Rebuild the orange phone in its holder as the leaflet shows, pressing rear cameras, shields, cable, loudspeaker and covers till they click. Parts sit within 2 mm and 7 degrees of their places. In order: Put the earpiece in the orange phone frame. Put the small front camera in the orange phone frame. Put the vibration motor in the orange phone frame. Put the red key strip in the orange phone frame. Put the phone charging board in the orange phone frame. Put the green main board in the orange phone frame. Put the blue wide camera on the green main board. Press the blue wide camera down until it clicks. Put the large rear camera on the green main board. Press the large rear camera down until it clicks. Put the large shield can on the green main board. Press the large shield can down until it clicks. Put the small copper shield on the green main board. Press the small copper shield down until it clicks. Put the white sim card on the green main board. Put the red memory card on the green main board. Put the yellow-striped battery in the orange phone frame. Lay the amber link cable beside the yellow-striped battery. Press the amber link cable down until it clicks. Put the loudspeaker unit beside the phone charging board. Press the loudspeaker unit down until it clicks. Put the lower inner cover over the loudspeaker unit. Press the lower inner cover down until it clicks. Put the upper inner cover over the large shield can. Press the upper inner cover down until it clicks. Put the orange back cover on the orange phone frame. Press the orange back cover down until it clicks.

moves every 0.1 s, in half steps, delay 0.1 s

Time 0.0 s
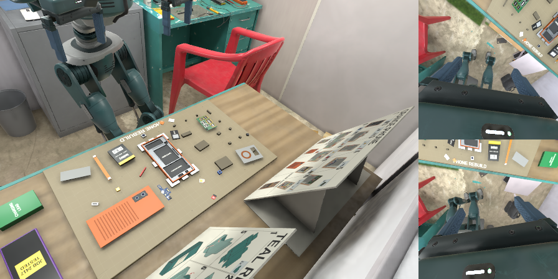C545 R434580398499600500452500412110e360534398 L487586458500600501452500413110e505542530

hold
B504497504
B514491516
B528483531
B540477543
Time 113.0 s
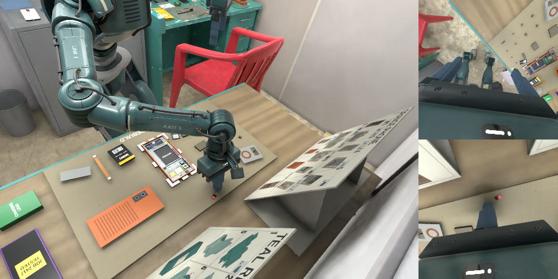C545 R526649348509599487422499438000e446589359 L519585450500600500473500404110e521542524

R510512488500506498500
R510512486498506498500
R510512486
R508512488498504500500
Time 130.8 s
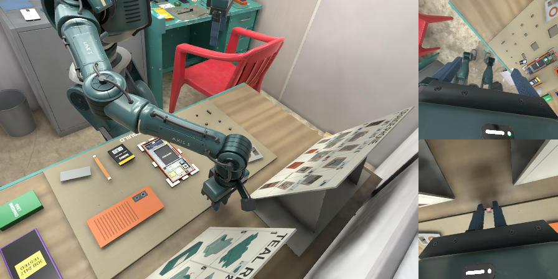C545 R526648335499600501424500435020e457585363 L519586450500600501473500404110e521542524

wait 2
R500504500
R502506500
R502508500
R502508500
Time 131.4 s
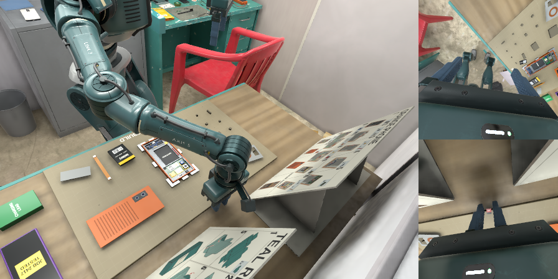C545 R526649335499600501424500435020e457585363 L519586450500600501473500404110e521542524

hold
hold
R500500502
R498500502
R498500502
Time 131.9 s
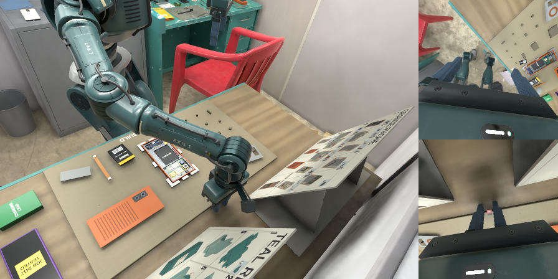C545 R526650336499600501424500435020e458586364 L519586450500600501473500404110e521542524

hold
hold
hold
R500500500500500500489
hold
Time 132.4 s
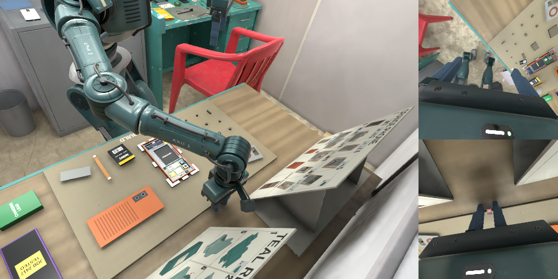C545 R526650336499600501424500435020e457586363 L519586450500600501473500404110e521542524

hold
hold
hold
hold
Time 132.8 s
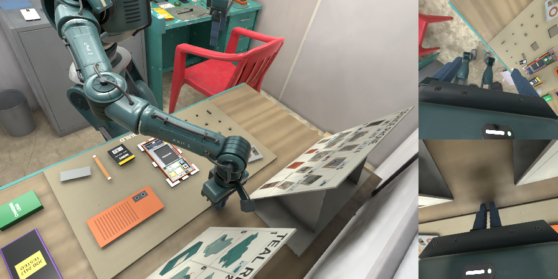C545 R526650336499600501424500435008e457586363 L519586450500600501473500404110e521542524

hold
hold
R500500500500500500512
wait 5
R500496500
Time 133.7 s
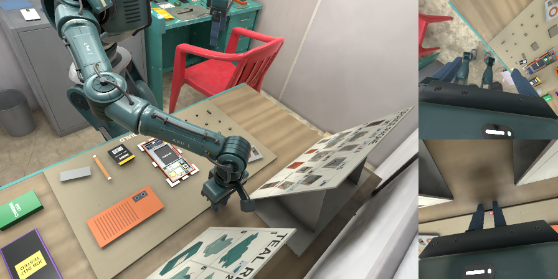C545 R526650336499600501424500435020e457586363 L519586450500600501473500404110e521542524

R500490500
R500484500
R500482500
R500482500
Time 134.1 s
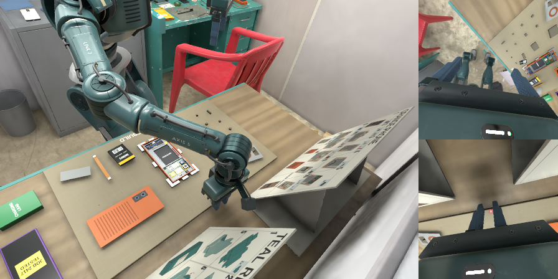C545 R526648336499600501424500435020e457585363 L519586450500600501473500404110e521542524

R500486500e500486496
hold
hold
hold
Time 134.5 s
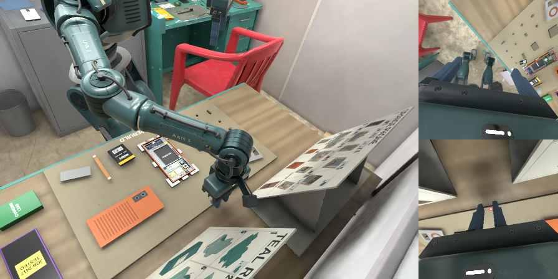C545 R526646336499600501424500435020e457583362 L519586450500600501473500404110e521542524

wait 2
R500494500500500500480
R500488500
R498488500500504500500
R498492500500512502500
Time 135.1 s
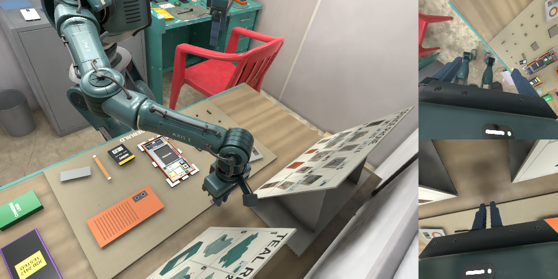C545 R526644336499600501424500435006e456583362 L519586450500600501473500404110e521542524

R496494500498530502500
R494496502498548504500
R490498502496568506500
R490500504496584508500
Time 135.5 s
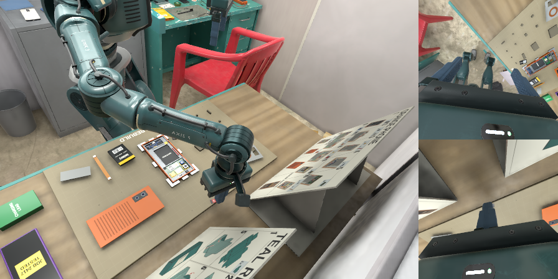C545 R525643336497600500409498458000e456582362 L519586450500600501473500404110e521542524

R488502504494592506500
R488502502492594506500
R486500502488594506500e496498498
R488500504488594506500e500498500
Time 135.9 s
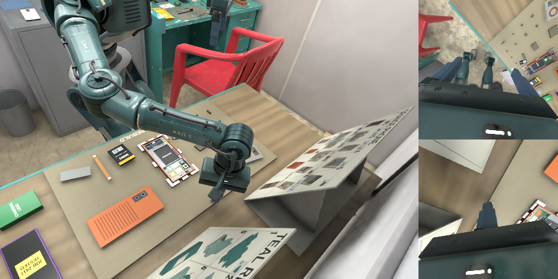C545 R522643336492600498403493523000e456583362 L519586450500600501473500404110e521542524

R488498502486592504500e498496498
R488500502486588504500
R488502502488576504500
R492508504490562502500
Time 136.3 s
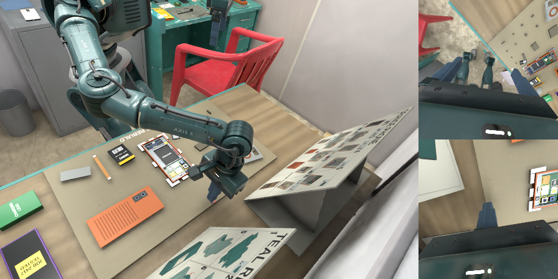C545 R519643337486599494438496578000e455583362 L519586450500600501473500404110e521542524

R496514502492540500500
R498520500496520500500
R500520500
R500514500500502500500
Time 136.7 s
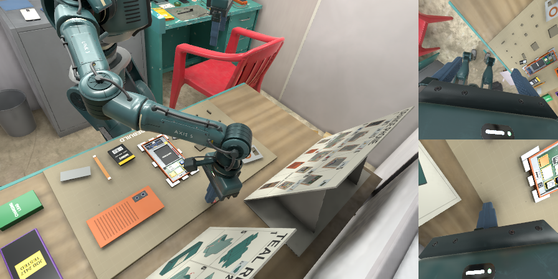C545 R518646337484599493459500591000e455584362 L519586450500600501473500404110e521542524

R500506500
hold
hold
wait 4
R516502507
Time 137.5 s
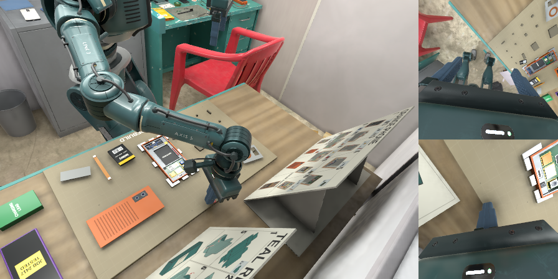C545 R519647337484599493460500591000e456585362 L519586450500600501473500404110e521542524

R530502513
R524506513
R508508504
R500510498
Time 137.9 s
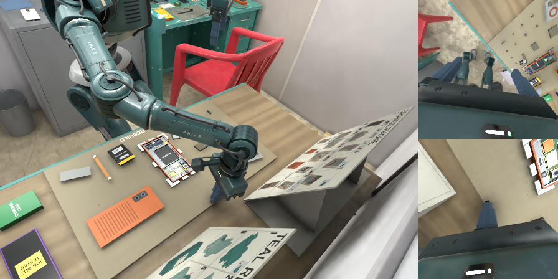C545 R523648339484598493460500591000e460585365 L520586450500600500473500404110e521542524

R500510498
R500508500
R500510500
R498510500500498502500
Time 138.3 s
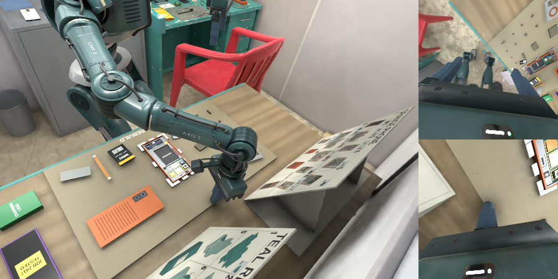C545 R523649339484599493460500592000e460586365 L519585450500600500473500404110e521542524

R496510500500496502500
R492510500500490500500
R488510502500486500500
R484510501500482502500
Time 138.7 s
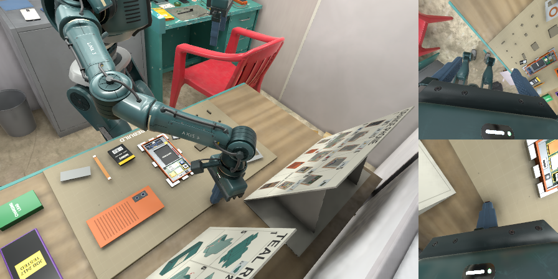C545 R522649339486599492454501589000e458586364 L519586450500600500473500404110e521542524

R484510499502480504500
R484510497502478504500
R484510497500476502500
R484510497500474502500
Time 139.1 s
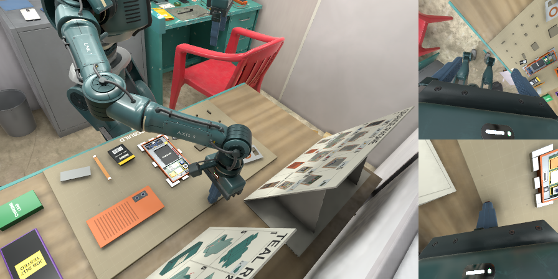C545 R521649339487599490442500582000e456586363 L519586450500600500474500404110e521542524

R484510497500472502500
R486510496500470504500
R486510496500468504500e486492492
R486510496500466502500
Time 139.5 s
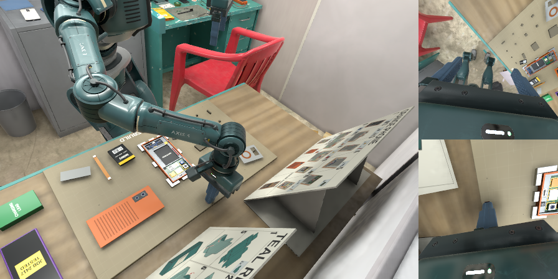C545 R519649339489599487427500568000e452586361 L519586450500600500473500404110e521542524

R486510494500462502500
R488510494500460502500
R488510492500460504500
R488510492500458504500
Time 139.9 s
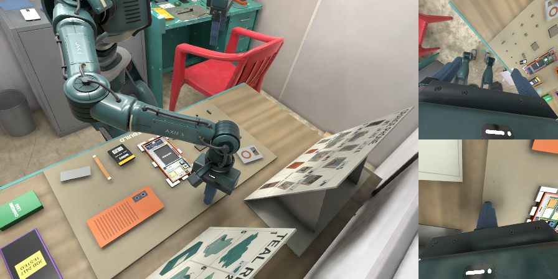C545 R518649338493599485411501545000e449585359 L519585450500600500473500404110e521542524

R490510492500456502500
R490510492500456502500
R490510492500456502500
R490510492498454502500
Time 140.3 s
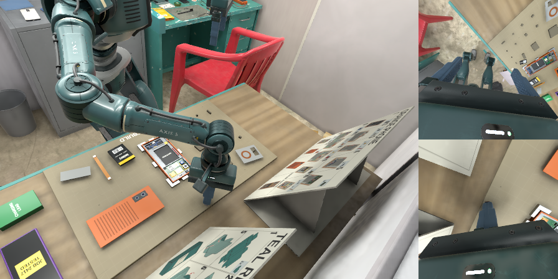C545 R517649338499599484401500511000e445584358 L519585450500600500473500404110e521542524

R492510490498454502500
R492510490500454502500
R494510490500456502500
R494510490498456502500
